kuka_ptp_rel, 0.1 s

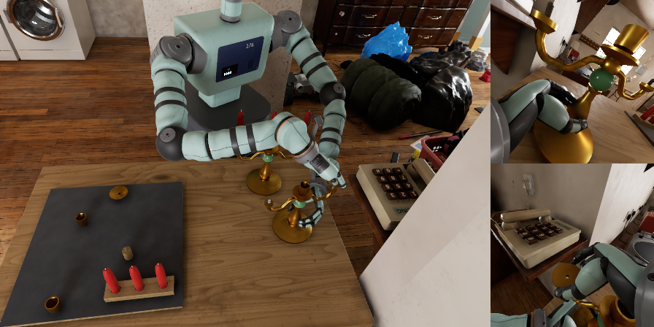R joints 67 43 -45 94 71 -71 100, 612 -55 188, 8 61 -79, 99 -15 -1, 33, tips 12 8 104, 12 69 105, 5 38 53. L joints 69 18 -79 55 31 13 113, 585 -138 51, -14 -95 -26, -99 15 1, 32, tips 13 -15 105, 18 -59 105, 4 -60 105. Torso joints 260. Base. Camera 884 -623 790, -53 47 -71, 61 79 7

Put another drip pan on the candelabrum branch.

R: PTP_REL {A1 -0.12, A2 0.03, A3 0.01, A4 0.15, A5 -0.09, A6 -0.01, A7 0.08}
R: GRIP(17.9)
L: GRIP(16.7)
